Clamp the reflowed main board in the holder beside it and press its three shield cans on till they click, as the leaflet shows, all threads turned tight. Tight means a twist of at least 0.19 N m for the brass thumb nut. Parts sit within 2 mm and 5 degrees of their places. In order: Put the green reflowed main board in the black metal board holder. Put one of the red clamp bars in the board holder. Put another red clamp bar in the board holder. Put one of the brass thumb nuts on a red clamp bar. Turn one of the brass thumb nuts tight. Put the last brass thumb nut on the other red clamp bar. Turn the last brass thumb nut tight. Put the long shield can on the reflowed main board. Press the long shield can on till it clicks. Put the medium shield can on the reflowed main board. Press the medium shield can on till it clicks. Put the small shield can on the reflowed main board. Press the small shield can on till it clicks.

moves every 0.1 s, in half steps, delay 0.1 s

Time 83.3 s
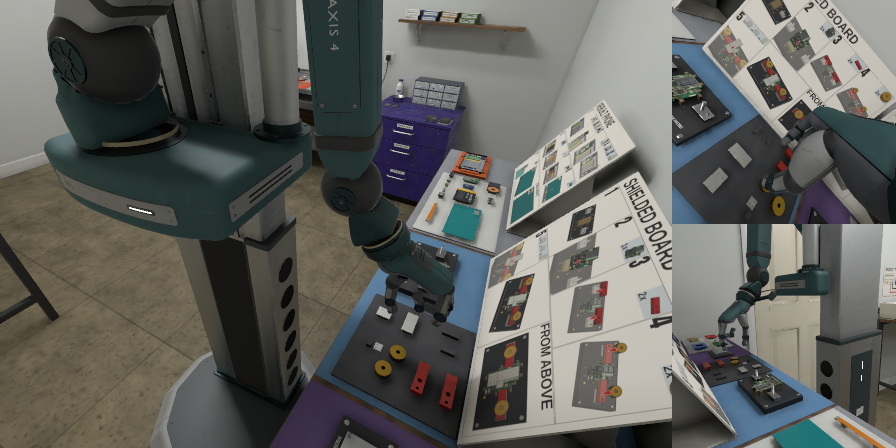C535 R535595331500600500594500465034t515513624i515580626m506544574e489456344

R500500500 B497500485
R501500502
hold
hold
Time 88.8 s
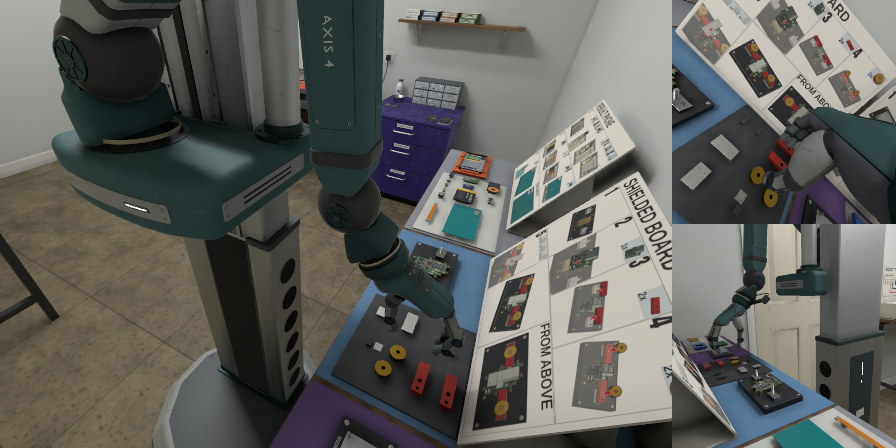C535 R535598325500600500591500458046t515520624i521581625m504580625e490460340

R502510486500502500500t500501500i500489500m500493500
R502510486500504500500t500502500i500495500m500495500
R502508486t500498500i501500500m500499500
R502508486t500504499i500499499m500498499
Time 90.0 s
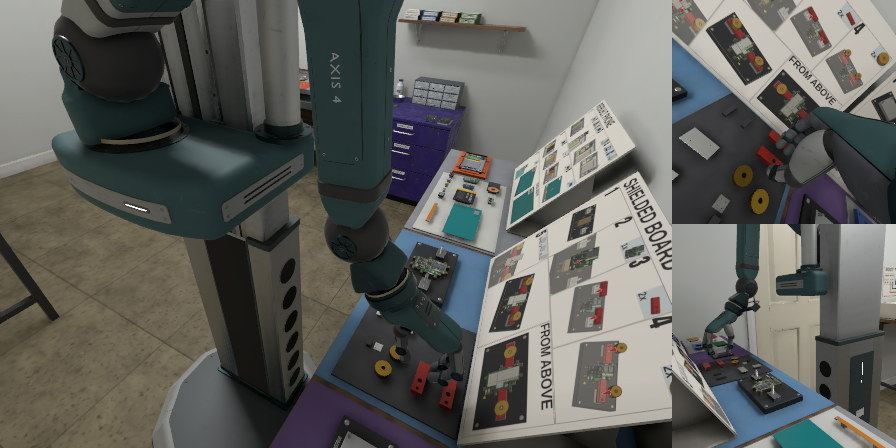C535 R536604317500600500589500453028t515525624i521568625m504568625e493465335

R501502494
Rm500501500
hold
hold
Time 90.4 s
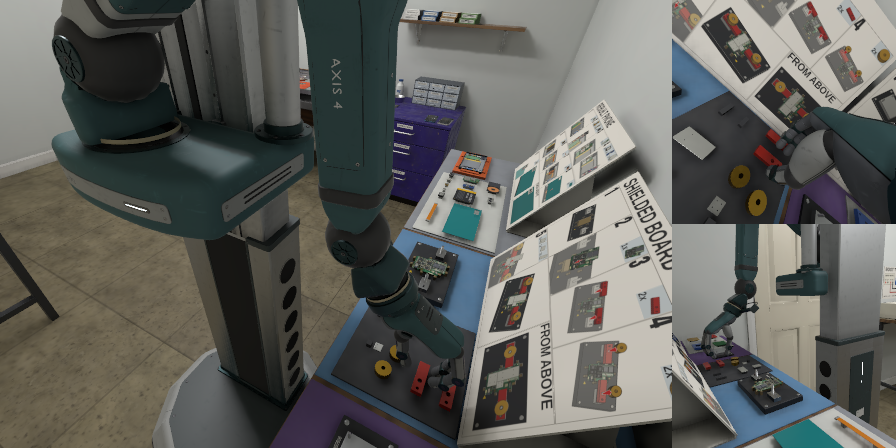C535 R536604316500600500588500453028t515525624i521568625m504569625e493466335

R500502500
R502506499
R503508498
R505508496
R505508496
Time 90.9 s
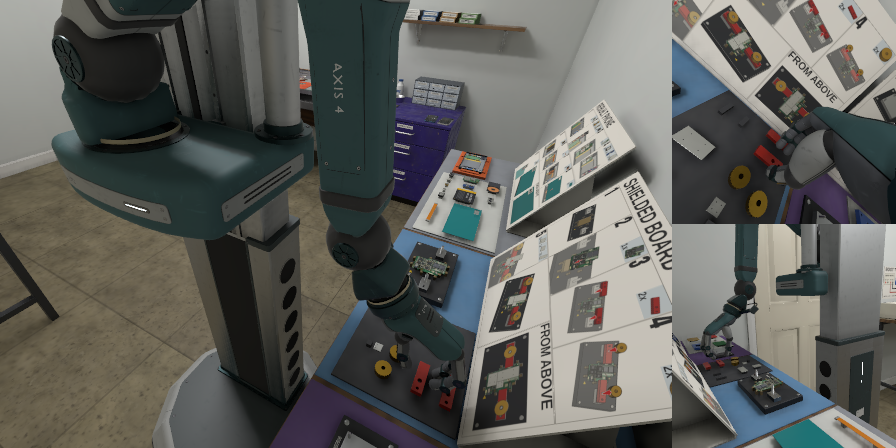C535 R537606315500600500588500453028t515525624i521568625m504569625e494467334

R505508496
R503508498
R500508500
R498510501
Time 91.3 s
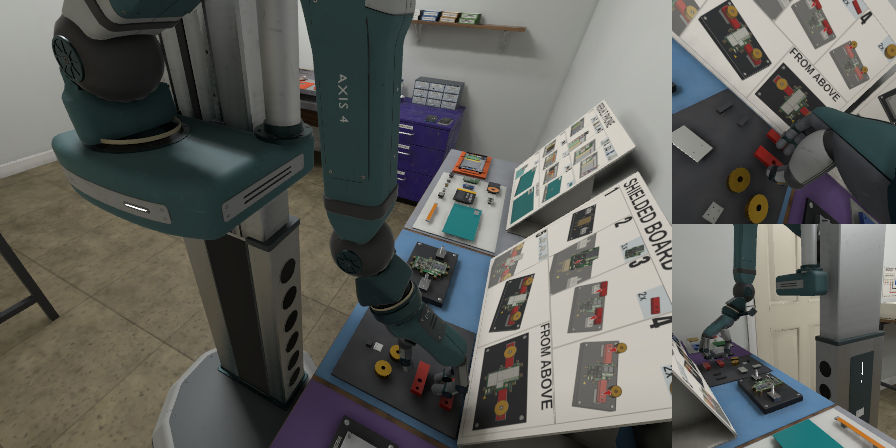C535 R538607315500600500588500453028t515525624i521568625m504569625e494468334

R500510500
R500510500
R500510500
R500508500
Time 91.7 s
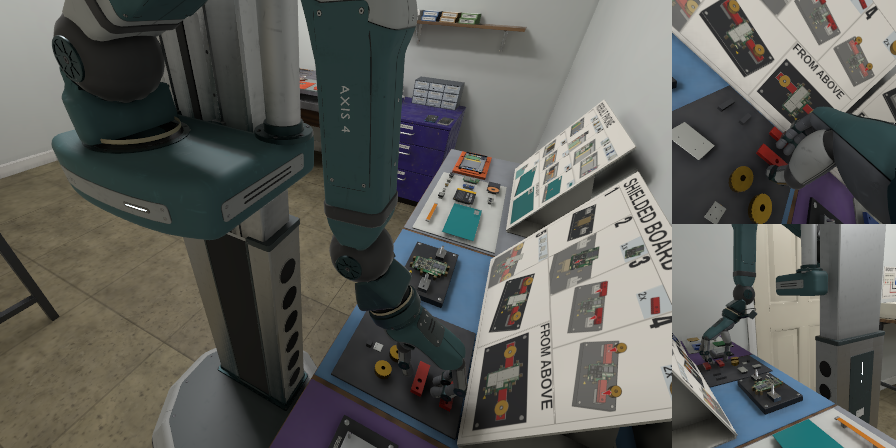C535 R538610315500600500588500453028t515525624i521568625m504569625e496471333

R500506500
R500500500
hold
R500498500
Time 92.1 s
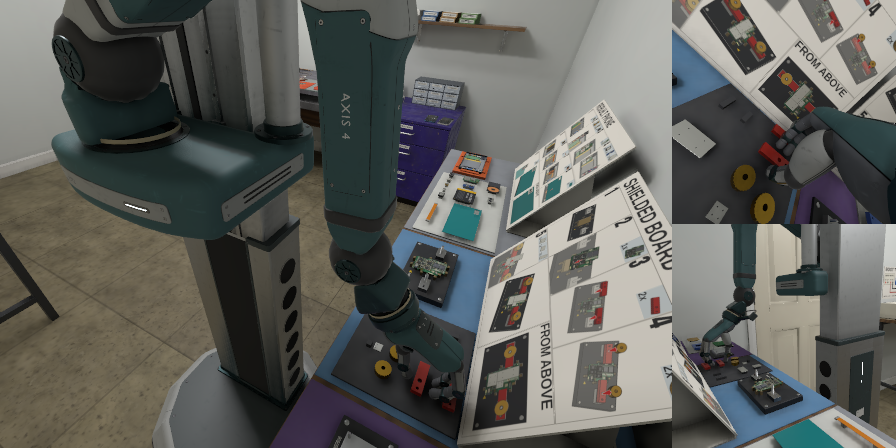C535 R538610315500600500588500453028t515525624i521568625m504568625e496471333

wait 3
R498500501t500501500
R497500500500502500500t500504500i500498500m500499500
R497500500t500503500i500497500m500497500
Ri500499500m500499500
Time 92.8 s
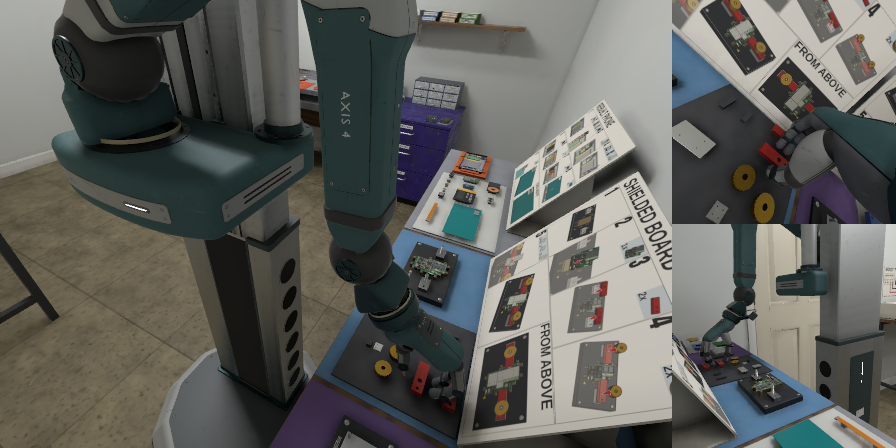C535 R537610315500600500588500452026t515527624i521567625m504568625e496471333

R498498501500500500500i500499500m500498500
Rt500503500i500499500m500499500
R500500500t500499500i500501500m500501500
R500502500t500503500i500498500m500499500
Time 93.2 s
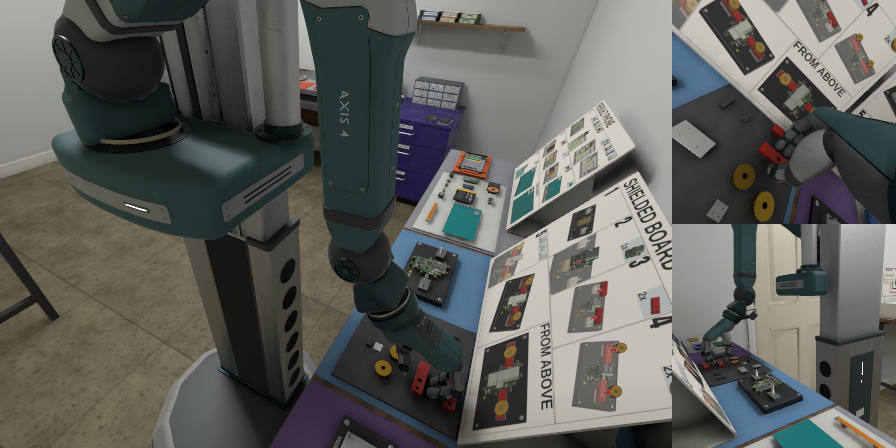C535 R537610315500600500588500452022t515529624i521566625m504566625e496471333

R500504500t500499500i500499500
Ri500499500
R500502500
R500502500
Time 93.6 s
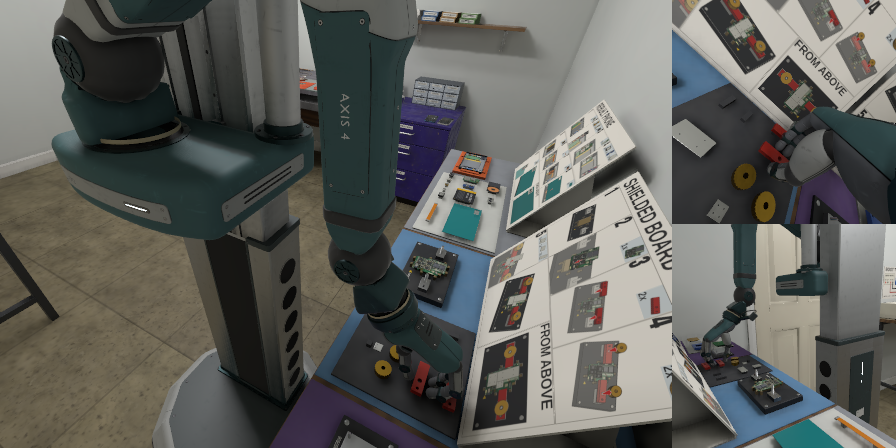C535 R537611315500600500588500452021t515529624i521565625m504565625e496471333

hold
hold
hold
R501500502t500504500i500496500m500496500
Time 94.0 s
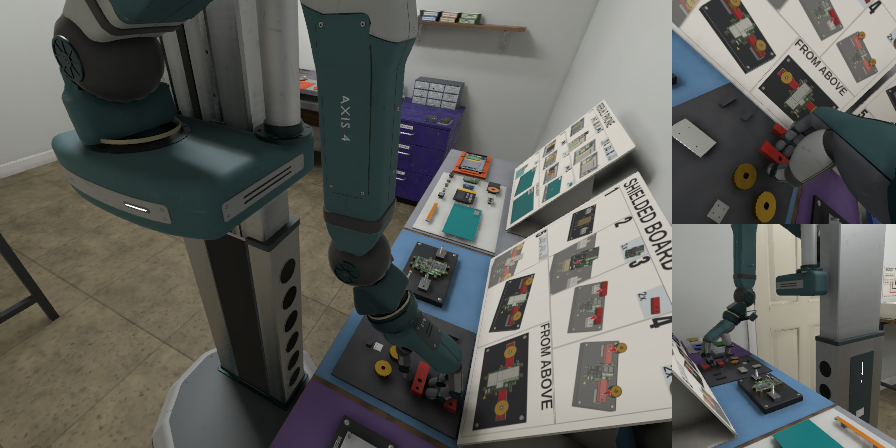C535 R537611315500600500588500452022t515528624i521565625m504565625e496472333

hold
R502500499t500504500i500496500m500496500
Rt500504500i500496500m500496500
R500500500t500499500i500496500m500496500
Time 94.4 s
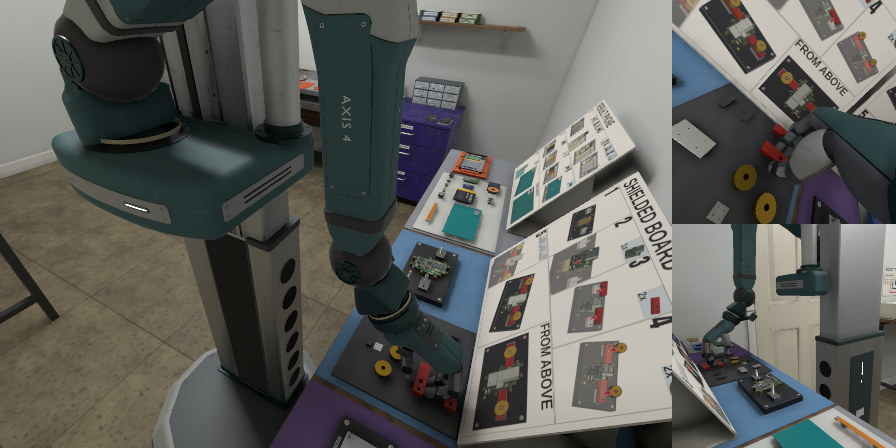C535 R538611315500600500588500452015t515532624i521561625m504561625e496472333

Rt500501500i500499500m499500500
Rt500507498i500497499m500499499
Rt501514496i500494498m500498499
Rt501516495i499492497m501496498
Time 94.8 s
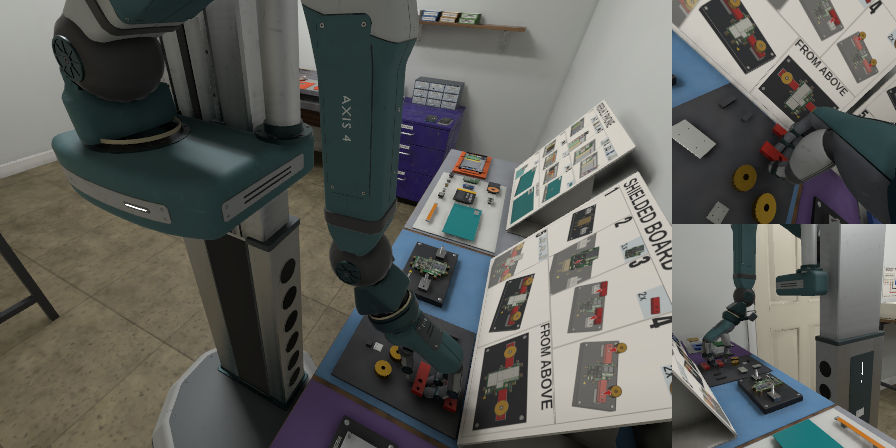C535 R538611315500600501588500452012t515533624i521560625m504560625e496472333

hold
Rt501515495i499490496m500494497
R500492500m500494498
R500486500
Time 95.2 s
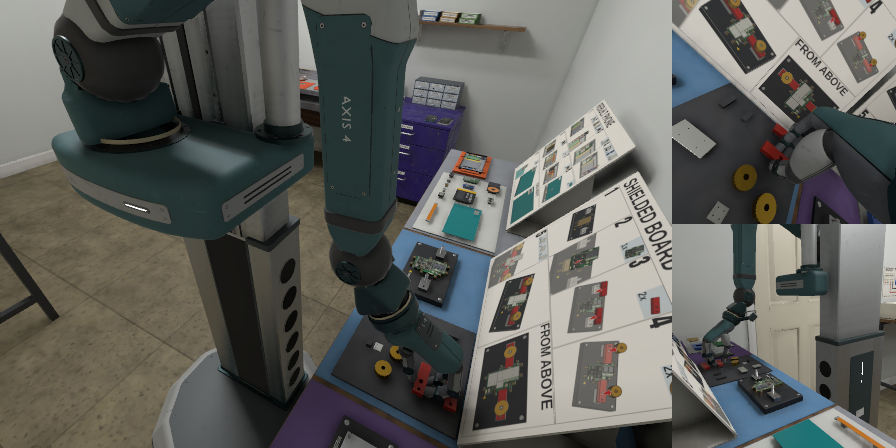C535 R538611315500600501588500452011t515534624i520559625m504560625e496472333

R498478501m500495498
R496472501
R489474506
R479480512
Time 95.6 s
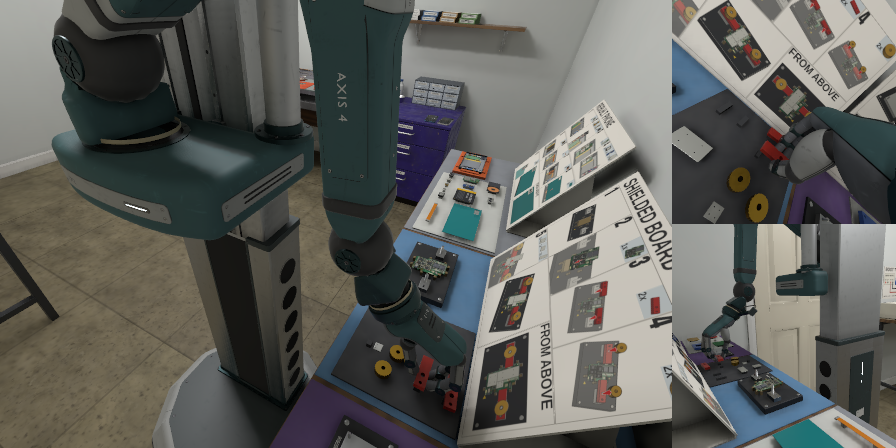C535 R537606315500600500588500452011t515533624i520559625m504560625e494468334

R477482513
R474484512
R474484512
R475484514
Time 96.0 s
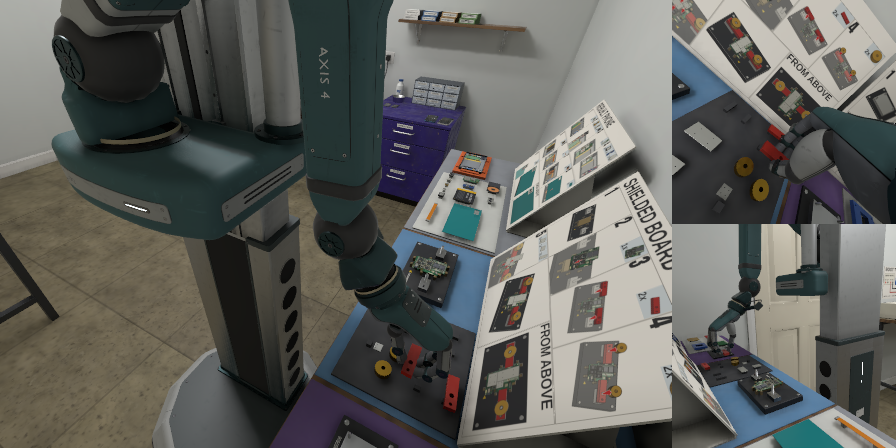C535 R531602318500600500588500452011t515533624i520559625m504560625e491463336

R481486512
R485490509
R489492506
R492494503
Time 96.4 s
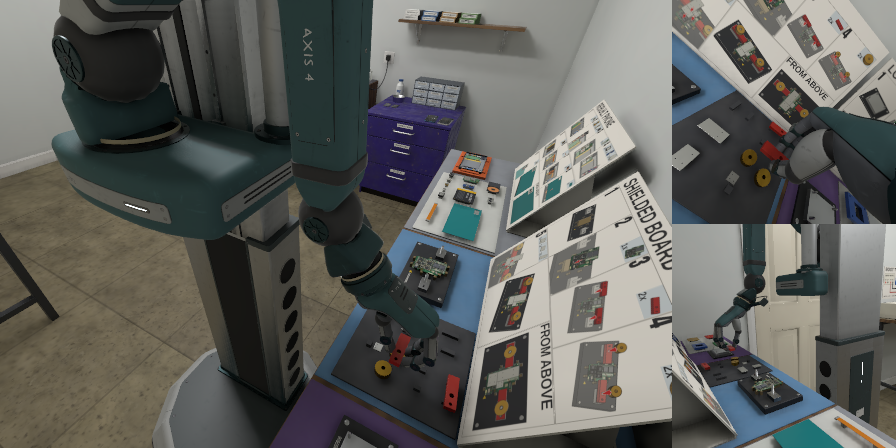C535 R528600320500600500588500452011t515533624i520559625m504560625e489460336

hold
R498500501
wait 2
B499500500
B492500500
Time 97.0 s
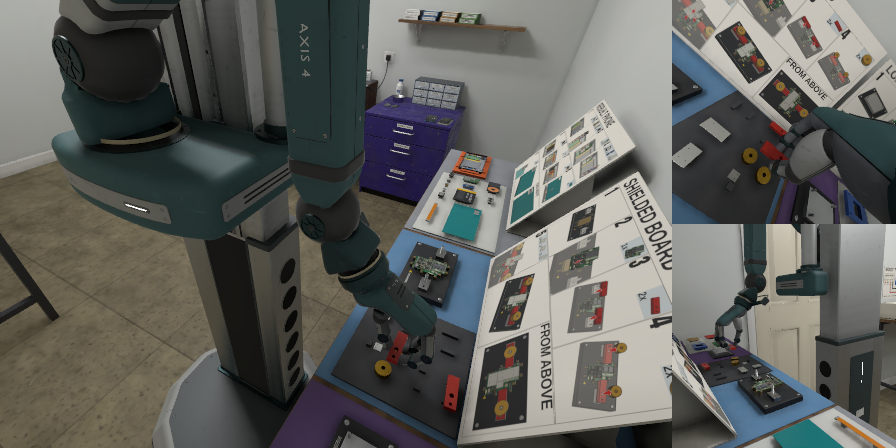C535 R528599320500600500588500452011t515533624i520559625m504560625e489460337

B480500500
B465500500
B452500499
B444500499
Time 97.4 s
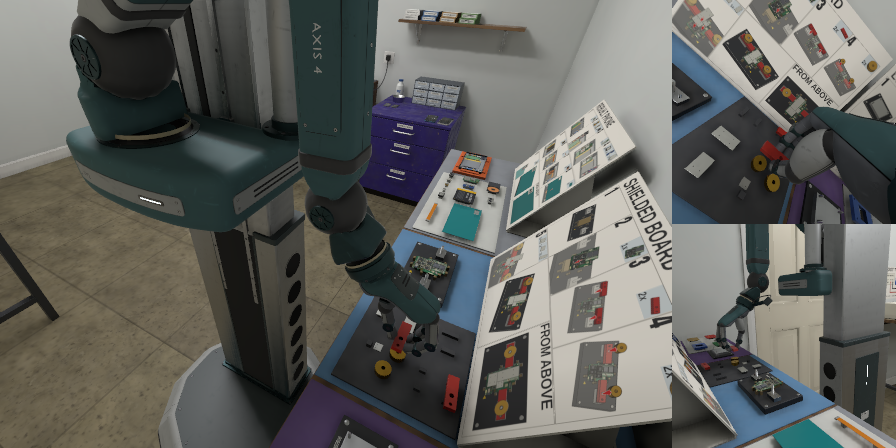C535 R532599330500600501588500453011t515533624i520559625m504560625e495460349

B440500499
B439500500
B443500500
B451500500
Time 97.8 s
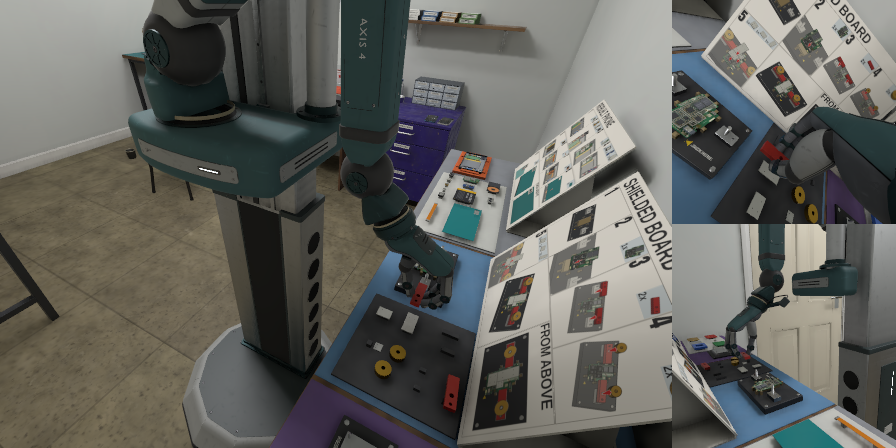C535 R543599349500600501588500452011t515533624i520559625m504560625e504460366

B462500499
R498500497 B476500499
B490500500
hold
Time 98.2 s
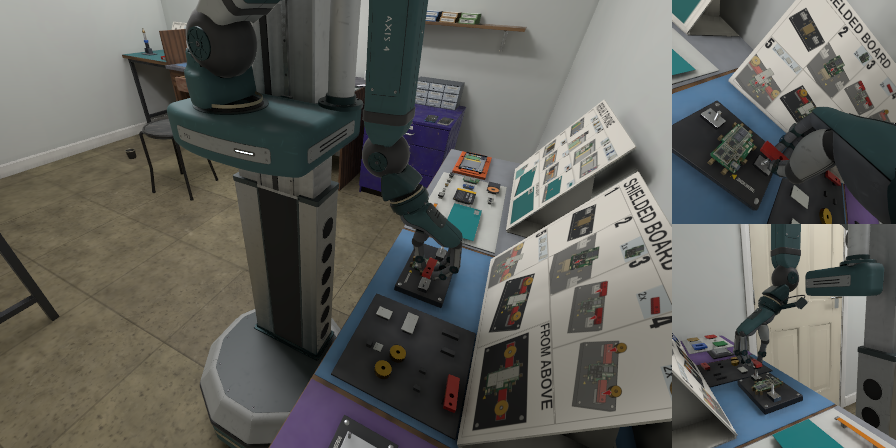C535 R551599364500600500588500452011t515533624i520559625m504560625e512460380

hold
hold
hold
hold
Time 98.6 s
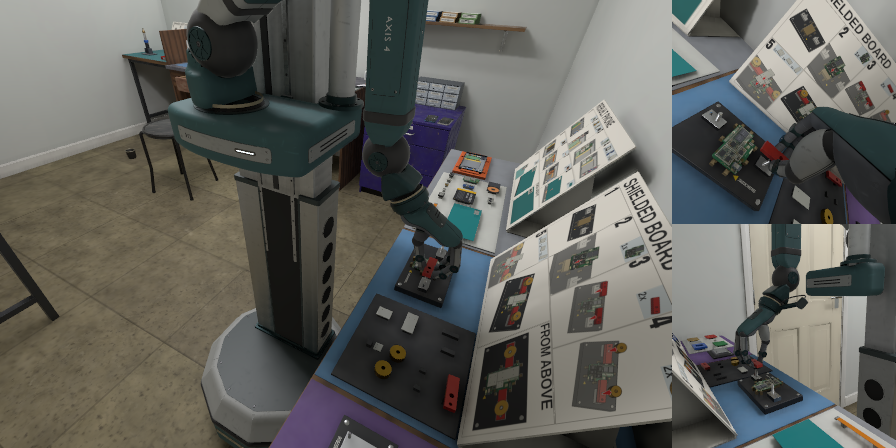C535 R551599364500600500588500452011t515533624i520559625m504560625e512460380

hold
hold
R500502503
R501504504499498498500
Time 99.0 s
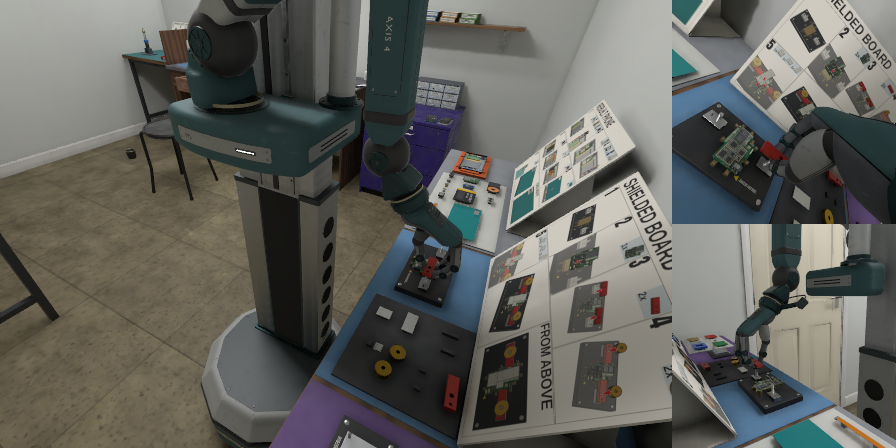C535 R551599364500600500588500452011t515533624i520559625m504560625e512460381

R501506504
R499506506498498497500
R499506506
R500506503
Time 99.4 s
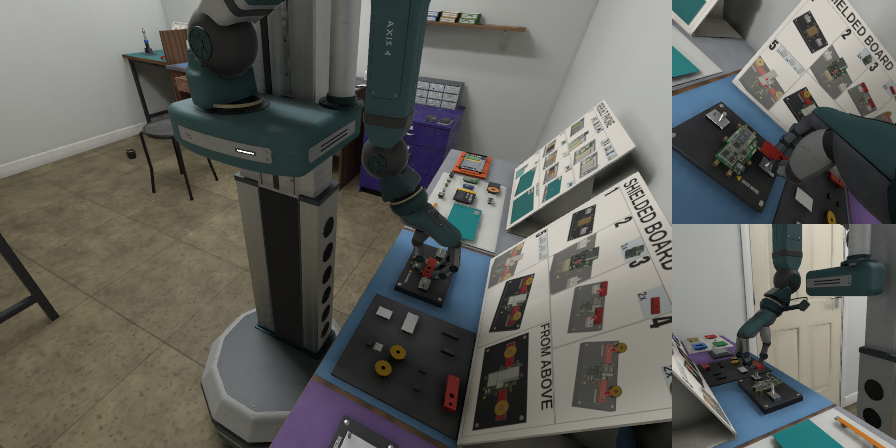C535 R551600365501600499589499453011t515533624i520559625m504560625e513461381

R501504502499500498500
hold
hold
R498500501
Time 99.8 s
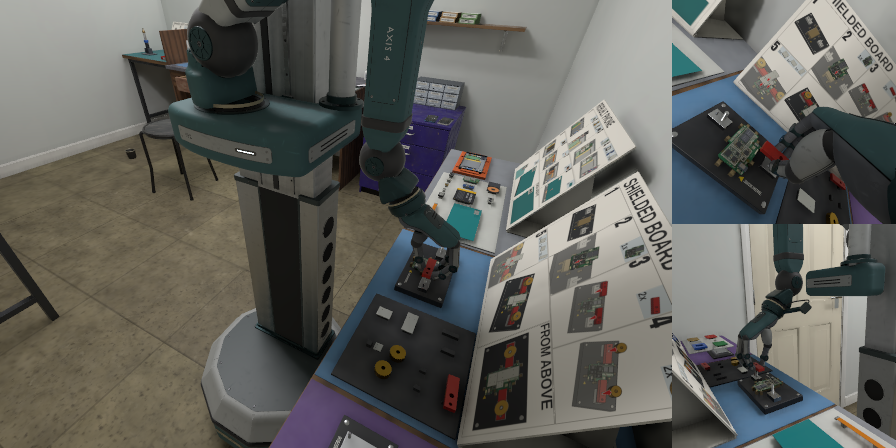C535 R551601365503600499589497454011t515533624i520559625m504560625e514462380

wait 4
R498502501
hold
R498502501
R500502500
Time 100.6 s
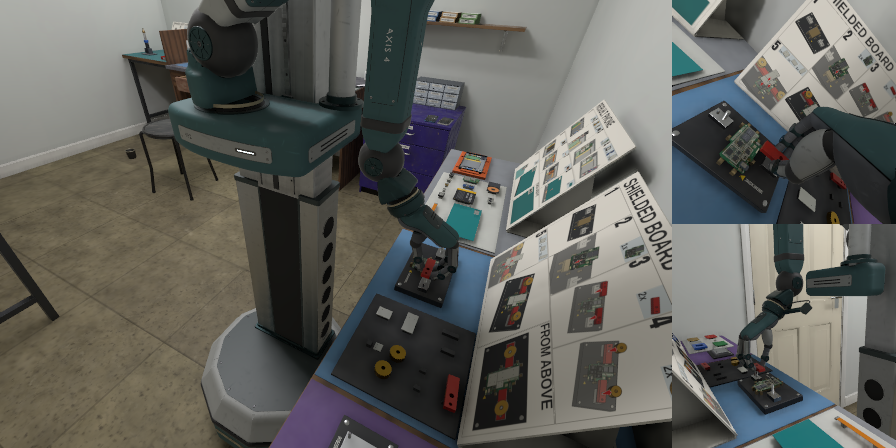C535 R551602366502600499589497454011t515533624i520559625m504560625e514462380

R500502500
R500502500
R500502500
R500502500
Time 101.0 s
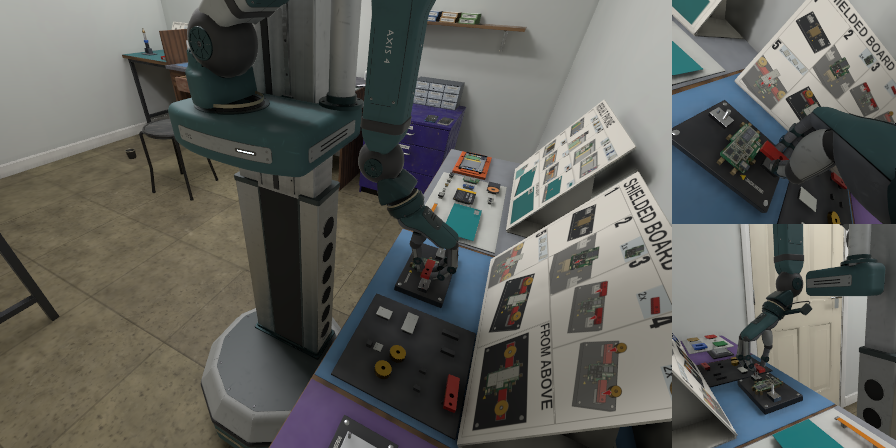C535 R551602366502600499589497454011t515533624i520559625m504560625e515463380

R500502500
hold
R500502500
hold
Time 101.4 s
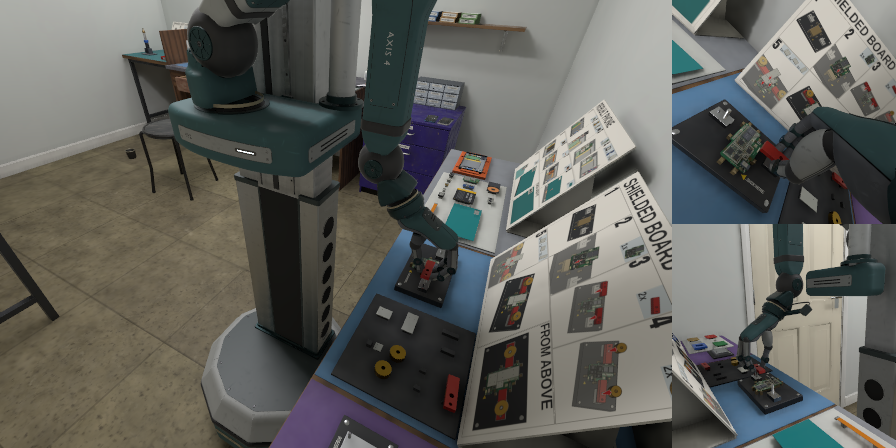C535 R551603366503600499589497454011t515533624i520559625m504560625e515463380

R500504500
hold
R500500500
hold
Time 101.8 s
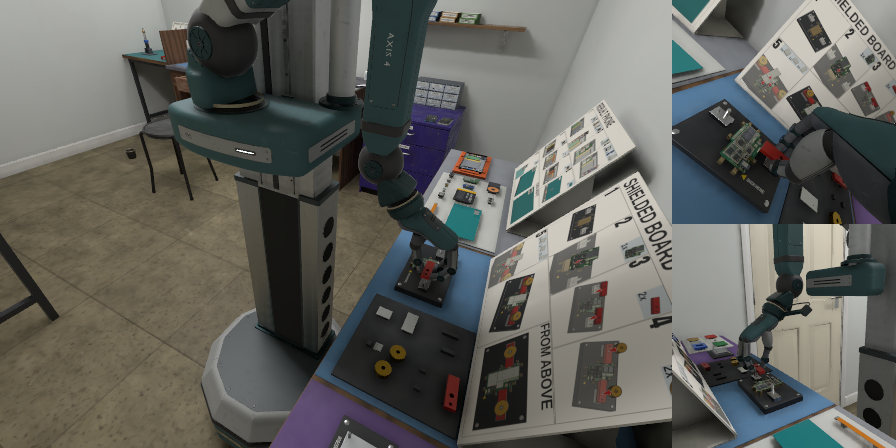C535 R551603365503600499589497454011t515533624i520559625m504559624e515463380

hold
hold
hold
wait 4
R498502501
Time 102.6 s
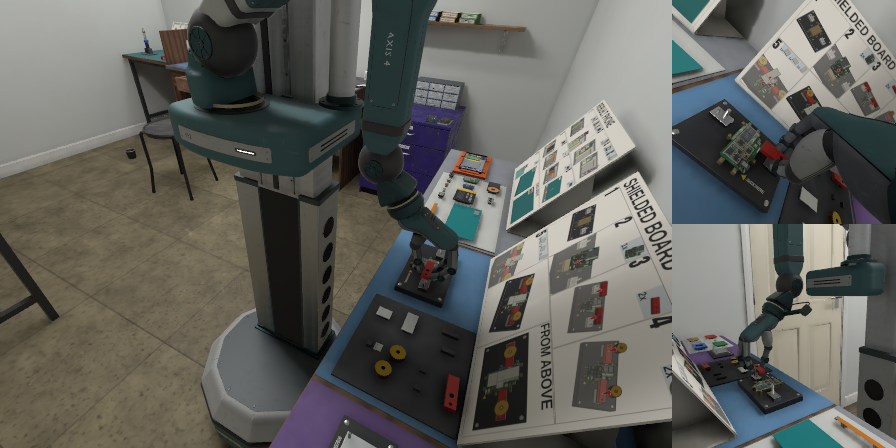C535 R551603365503600499589497454011t515533624i520559625m504559625e515463380

hold
R500502500
R500500500
R498498501
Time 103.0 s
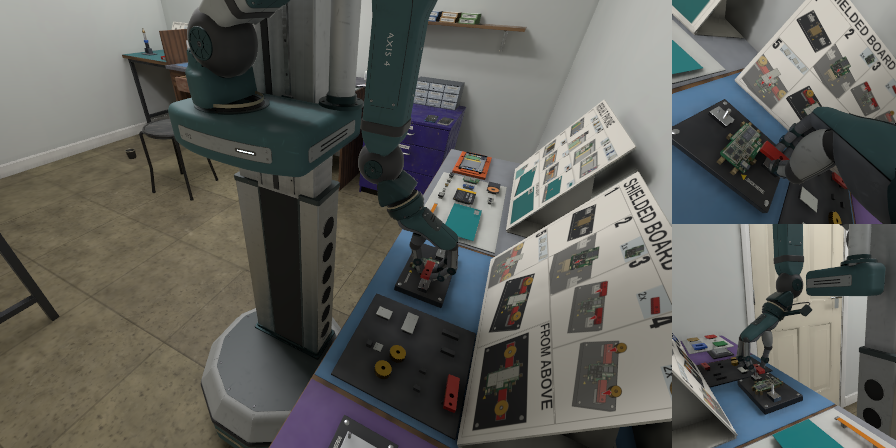C535 R551603365503600499589497454011t515533624i520559625m504559625e515463380

hold
R500496500
hold
R501500502t500515495i500491497
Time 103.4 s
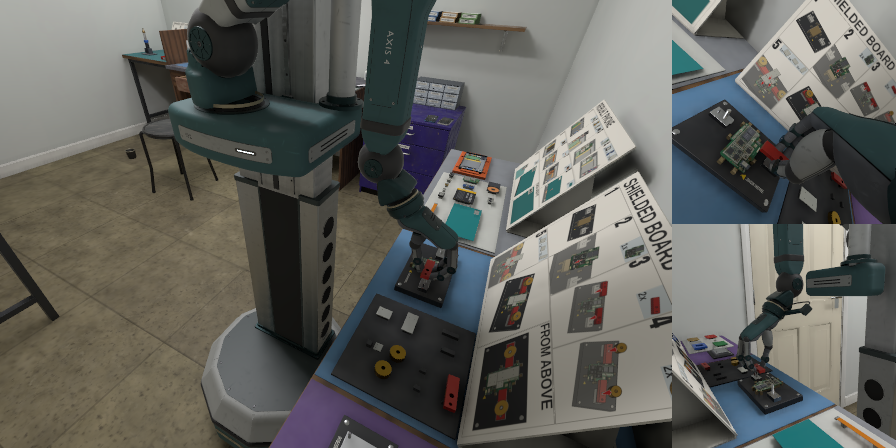C535 R551602366503600499589497454011t515533624i520559625m504560625e515463380

R501502502
R500502500
R500502500
R500502500
